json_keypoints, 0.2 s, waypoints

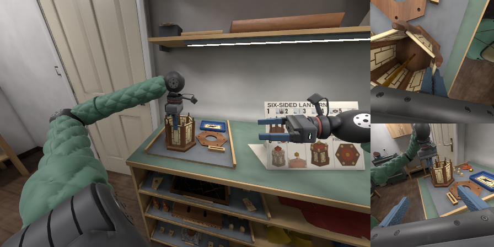R 583 148 217, -30 92 -26, 95 31 0, 110. L 470 479 145, 0 0 -100, -85 -53 0, 5. Base. Camera 124 69 419, 64 64 -43, 71 -71 0
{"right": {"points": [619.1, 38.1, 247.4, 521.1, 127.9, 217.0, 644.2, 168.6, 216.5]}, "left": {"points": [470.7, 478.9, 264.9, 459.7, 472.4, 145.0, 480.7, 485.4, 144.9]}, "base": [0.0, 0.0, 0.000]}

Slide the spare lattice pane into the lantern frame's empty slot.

{"right": {"points": [619.1, 38.0, 247.5, 521.1, 127.8, 217.0, 644.2, 168.4, 216.5]}, "left": {"points": [470.5, 478.9, 264.7, 453.2, 468.4, 144.8, 487.0, 489.3, 144.7]}}
